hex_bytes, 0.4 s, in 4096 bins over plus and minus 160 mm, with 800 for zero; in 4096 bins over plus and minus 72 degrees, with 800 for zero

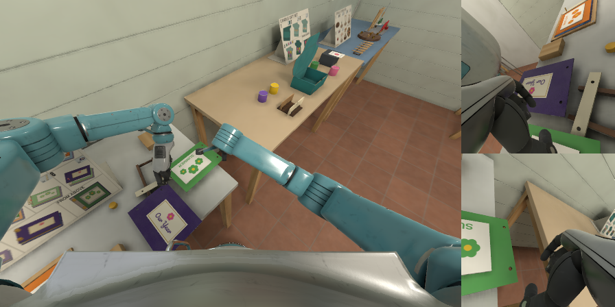R -30 514 381, -1 100 0, -5 0 100, 29, tips 16 16 107, 16 77 107, 7 44 74. L -233 512 271, -1 100 -2, -5 2 100, 29, tips 16 -17 107, 16 -77 108, 6 -44 74. Base. Head 0 54. Camera 1434, 0 81 58, 100 0 0

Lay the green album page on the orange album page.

800800800800800800B17800800800800800800800800800800800800800800800B278008008008008008008008008007F9810803800800
